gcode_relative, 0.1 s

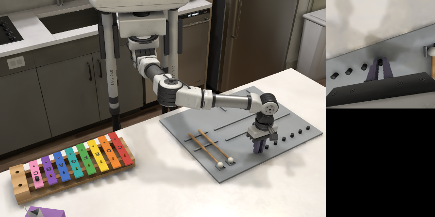R 694 406 24, 1 -2 -100, 30 -95 2, 13. Base. Camera 1746 -129 1041, -80 11 -59, 14 99 0

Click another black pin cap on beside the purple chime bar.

G91 G1 X0.0 Y0.0 Z7.6 A0.0 B0.0 C0.0 S0.0
